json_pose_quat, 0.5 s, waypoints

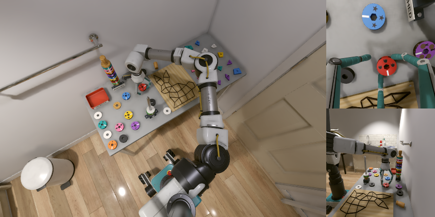R 643 -252 786, 0 0 -100, 57 -82 0, 61, tips 0 -35 199, 32 19 200, -32 19 200. Camera 163 -44 1722, 27 -23 -93, -64 -77 0
{"arm": {"position": [0.643, -0.252, 0.786], "rotation": [0.001, -0.954, -0.300, -0.002], "gripper": 0.061, "thumb": [0.000, -0.035, 0.199], "index": [0.032, 0.019, 0.200], "middle": [-0.032, 0.019, 0.200]}}

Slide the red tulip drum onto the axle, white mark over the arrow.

{"arm": {"position": [0.631, -0.247, 0.918], "rotation": [0.000, -0.996, -0.091, 0.001], "gripper": 0.057, "thumb": [0.000, -0.036, 0.199], "index": [0.029, 0.019, 0.199], "middle": [-0.029, 0.019, 0.199]}}
